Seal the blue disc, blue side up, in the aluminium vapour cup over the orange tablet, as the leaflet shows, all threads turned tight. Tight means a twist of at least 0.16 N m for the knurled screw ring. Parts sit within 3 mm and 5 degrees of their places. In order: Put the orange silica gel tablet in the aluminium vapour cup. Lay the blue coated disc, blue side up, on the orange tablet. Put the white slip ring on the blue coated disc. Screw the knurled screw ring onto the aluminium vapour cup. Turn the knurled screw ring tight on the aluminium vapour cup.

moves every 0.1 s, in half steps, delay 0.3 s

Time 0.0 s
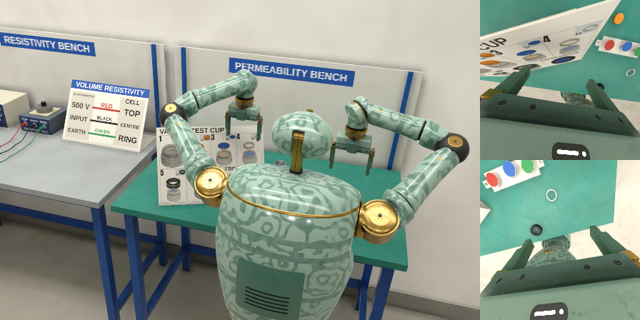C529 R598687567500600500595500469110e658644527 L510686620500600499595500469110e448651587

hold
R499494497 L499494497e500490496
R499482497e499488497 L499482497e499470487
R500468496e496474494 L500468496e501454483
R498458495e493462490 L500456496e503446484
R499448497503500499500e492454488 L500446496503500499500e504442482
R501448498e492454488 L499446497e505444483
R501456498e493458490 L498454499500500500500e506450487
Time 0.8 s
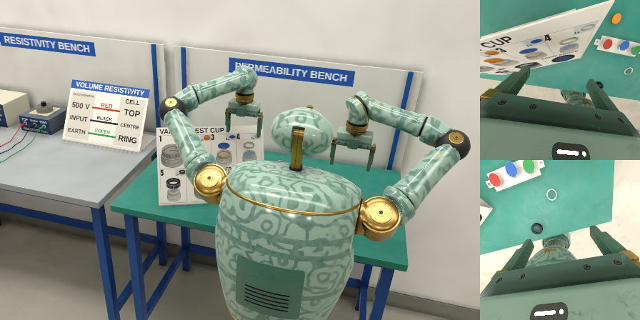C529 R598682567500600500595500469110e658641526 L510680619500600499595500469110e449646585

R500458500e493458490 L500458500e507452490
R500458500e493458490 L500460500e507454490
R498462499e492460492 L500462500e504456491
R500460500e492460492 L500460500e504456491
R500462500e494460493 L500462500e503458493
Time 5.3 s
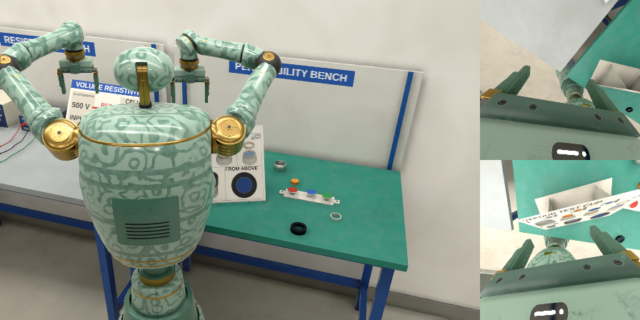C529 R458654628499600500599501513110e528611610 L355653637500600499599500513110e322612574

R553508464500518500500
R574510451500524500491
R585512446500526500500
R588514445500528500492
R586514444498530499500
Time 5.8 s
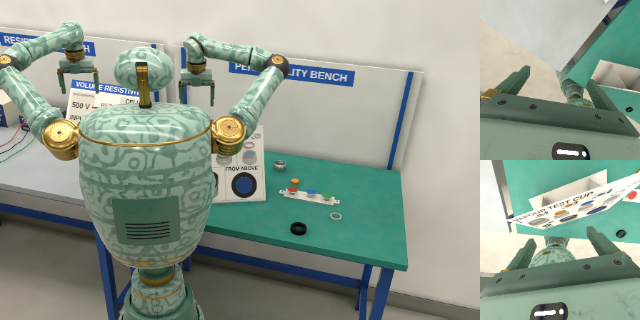C529 R469656621499600501600501500090e539614604 L355653637500600499599500513110e322612574

R587514442498530499491
R588514445498528499500
R591518446498530499489
R592524455498532499500
R593532467499534497496
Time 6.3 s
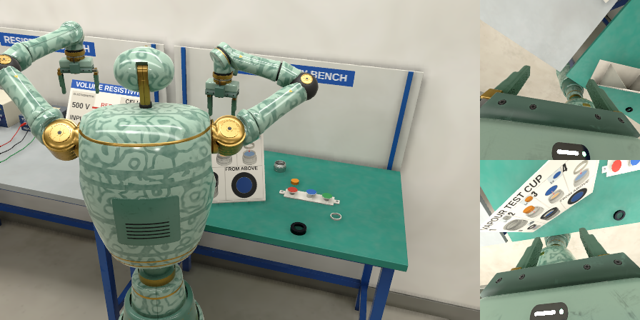C529 R491660608499600501597502476073e557623591 L355653637500600499599500513110e322612574

R589542482497534497500
R584550498496534498500
R579560515499534497500
R572564529499534497500
R567566542499532497500
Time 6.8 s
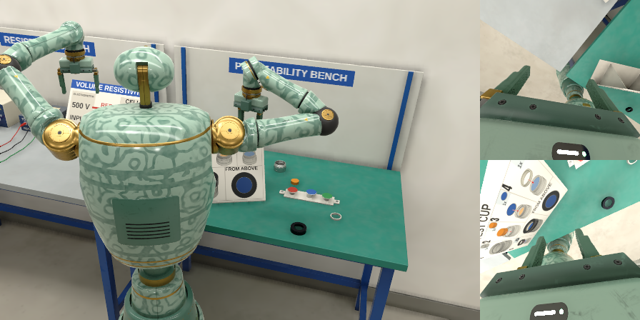C529 R516669600499600501585502447058e572643568 L355653637500600499599500513110e322612574

R561570551501530498500
R557572555501530498500
R556570557501530498500
R554570556502530496500
R554570556502528496500
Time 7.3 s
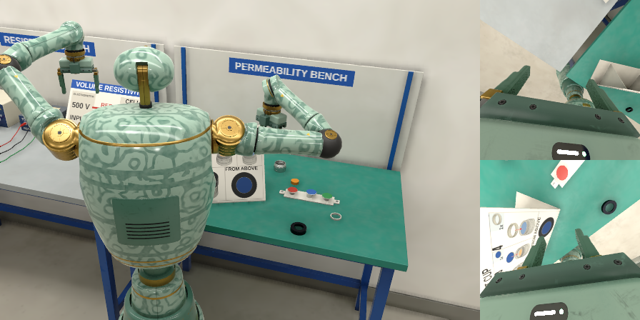C529 R535687610499600500564501424058e574657554 L355653637500600500599500513110e322612574

R556570557501528498500
R556570557503528499500
R557570555503530499500
R555570555501530498500
R555572555501528498500
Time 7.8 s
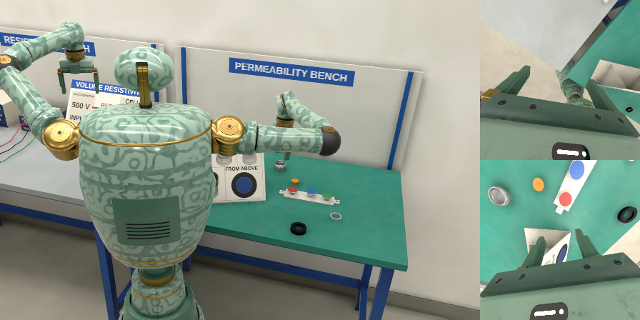C529 R550707626499600499541499409058e574656557 L355653637500600500599500513110e322612574

R551572553503528499500
R542578543503522497500e482496556
R531582529503514497500e484510547
R518566514e487514534
R507542505e493510516
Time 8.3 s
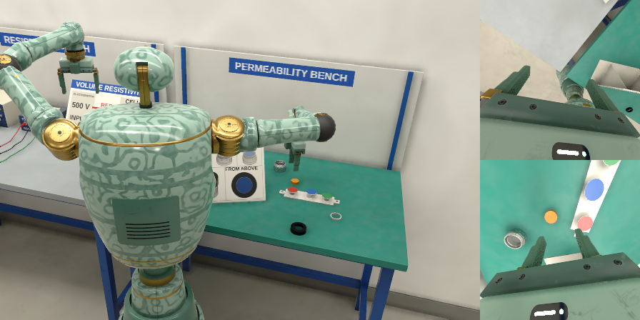C529 R564727641499600499515499401058e572650571 L356653637500600500599500513110e322612574

R502520501
R500506500
R500500500500500500500
hold
R500502500
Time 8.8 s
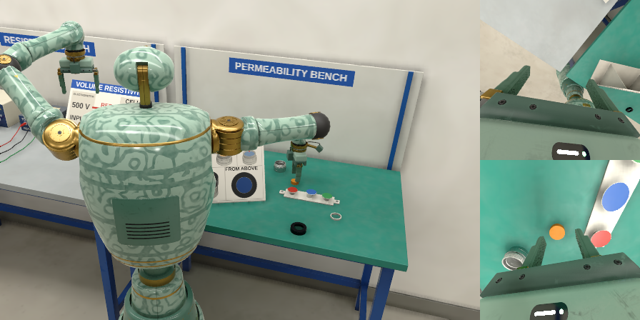C529 R566740644500600500511500401058e569652579 L356653637500600500599500513110e322612574

R500510504
R499520506
R499524506
R500522504
R500514500
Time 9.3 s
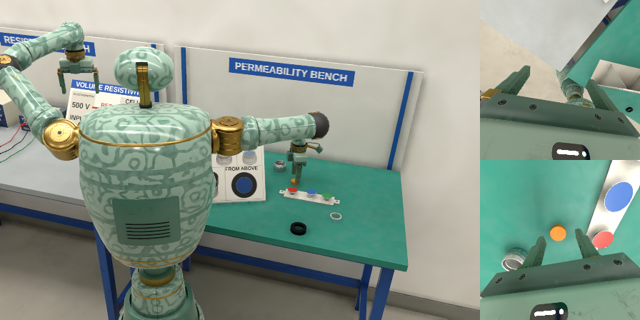C529 R566743645500600500511500401058e568653581 L355653637500600499599500513110e322612574

hold
hold
hold
R500498500500500500471
hold
hold
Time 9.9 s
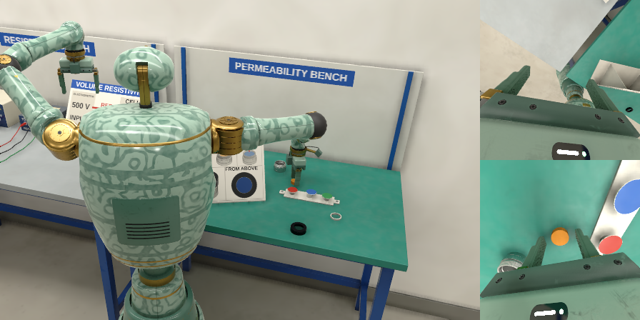C529 R566746645500600500511500401058e567654583 L355653637500600499599500513110e322612574

hold
R501496498
R501484498500500500495
R499466502
R494440508500502500500
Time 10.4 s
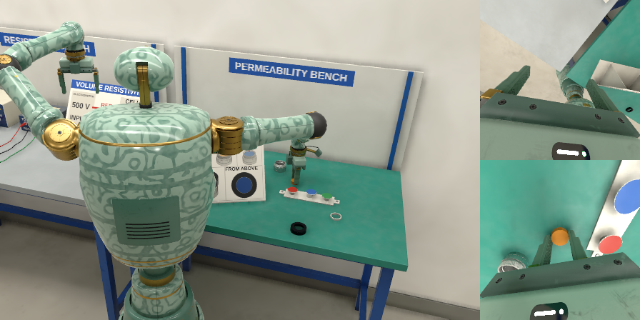C529 R566746645500600500511500401032e567654583 L355653637500600499599500513110e322612574

R489422519500506500500
R477438547500516500500
R467464575498526499500
R461480590498530499500
R462486586501530498500
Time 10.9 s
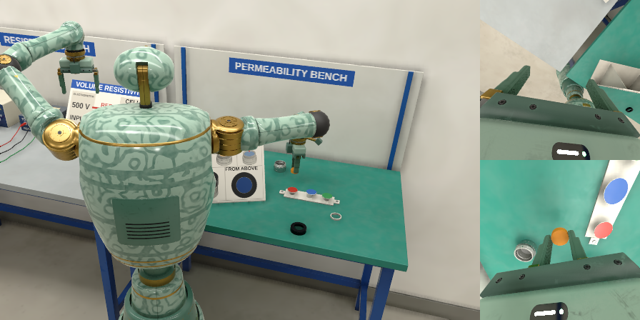C529 R565732649500600501507501400032e569651580 L356653637500600499599500513110e322612574

R472488564503522499500
R483492538503514499500
R492496518
R498500505
hold
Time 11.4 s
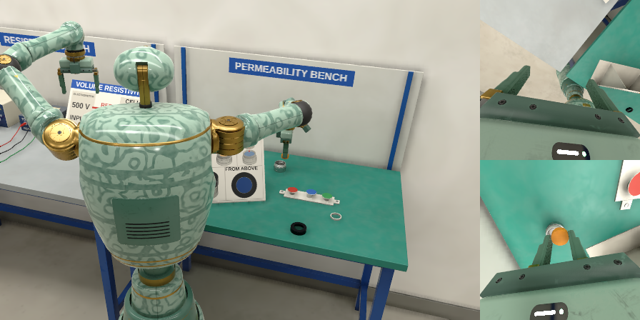C529 R555727670500600499481499402032e556650601 L355653637500600499599500513110e322612574

hold
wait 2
R495508502
R490520507
R487532510
R487540510
